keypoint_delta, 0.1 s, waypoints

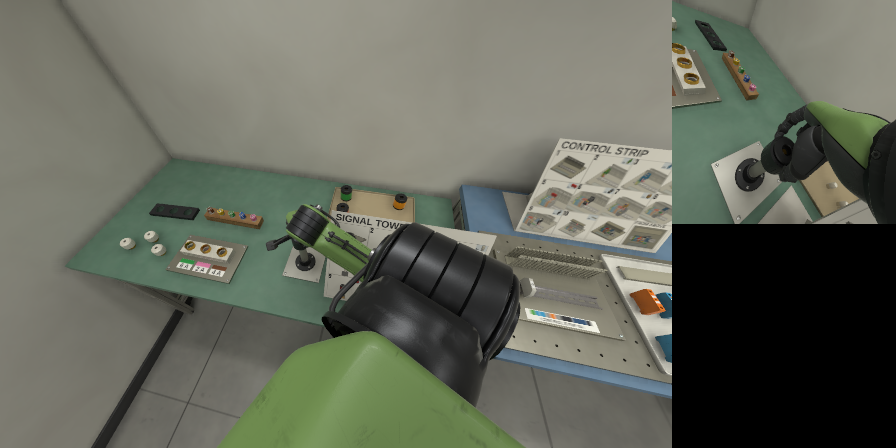R -109 567 360, 0 100 0, -34 0 94, 22, tips 0 21 125, 30 72 125, 6 45 69, -10 41 62. Base. Head -52 54. Camera 734, 0 81 59, 100 0 0

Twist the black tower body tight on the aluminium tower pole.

R500500501496499508503499490t518510498i486492498m500500499r500500500 B500500500 E501500
